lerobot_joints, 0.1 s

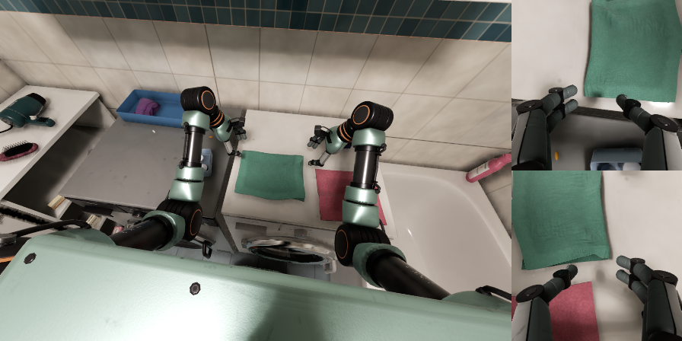R joints 27 -3 96 22 -111 11, 565 -131 945, 16 39 -91, 99 -4 16, 56, tips 0 -37 146, 12 36 146, -12 36 147. L joints 27 -2 97 23 -111 12, 564 137 945, 17 -39 -91, -99 -4 -17, 56, tips 0 37 145, 12 -36 147, -12 -36 147. Torso joints 734. Base. Head 9 57. Camera 123 10 1482, 53 8 -84, 15 -99 0
{"right_j1.pos": 27.0, "right_j2.pos": -2.7, "right_j3.pos": 95.9, "right_j4.pos": 21.9, "right_j5.pos": -110.8, "right_j6.pos": 11.2, "right_grip.pos": 44, "right_thumb_x.pos": 0.0, "right_thumb_y.pos": -36.7, "right_thumb_z.pos": 145.6, "right_index_x.pos": 11.5, "right_index_y.pos": 36.0, "right_index_z.pos": 146.4, "right_middle_x.pos": -11.5, "right_middle_y.pos": 36.3, "right_middle_z.pos": 146.6, "left_j1.pos": 26.8, "left_j2.pos": -1.9, "left_j3.pos": 96.5, "left_j4.pos": 22.5, "left_j5.pos": -110.8, "left_j6.pos": 11.6, "left_grip.pos": 44, "left_thumb_x.pos": 0.0, "left_thumb_y.pos": 37.2, "left_thumb_z.pos": 145.4, "left_index_x.pos": 11.5, "left_index_y.pos": -35.8, "left_index_z.pos": 146.6, "left_middle_x.pos": -11.5, "left_middle_y.pos": -35.6, "left_middle_z.pos": 146.7, "t1.pos": 734.5, "forward.pos": 0.0, "left.pos": 0.0, "turn_left.pos": 0.0, "pan.pos": 8.6, "tilt.pos": 57.3}

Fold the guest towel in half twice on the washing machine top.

{"right_j1.pos": 24.3, "right_j2.pos": -2.8, "right_j3.pos": 101.1, "right_j4.pos": 19.7, "right_j5.pos": -110.4, "right_j6.pos": 8.9, "right_grip.pos": 45, "right_thumb_x.pos": 0.0, "right_thumb_y.pos": -37.3, "right_thumb_z.pos": 145.0, "right_index_x.pos": 11.5, "right_index_y.pos": 36.2, "right_index_z.pos": 146.3, "right_middle_x.pos": -11.5, "right_middle_y.pos": 36.6, "right_middle_z.pos": 146.4, "left_j1.pos": 24.1, "left_j2.pos": -2.8, "left_j3.pos": 101.7, "left_j4.pos": 19.3, "left_j5.pos": -110.4, "left_j6.pos": 9.6, "left_grip.pos": 44, "left_thumb_x.pos": 0.0, "left_thumb_y.pos": 37.1, "left_thumb_z.pos": 145.5, "left_index_x.pos": 11.5, "left_index_y.pos": -36.5, "left_index_z.pos": 146.8, "left_middle_x.pos": -11.5, "left_middle_y.pos": -35.8, "left_middle_z.pos": 146.6, "t1.pos": 734.5, "forward.pos": 0.0, "left.pos": 0.1, "turn_left.pos": 0.0, "pan.pos": 8.4, "tilt.pos": 57.3}
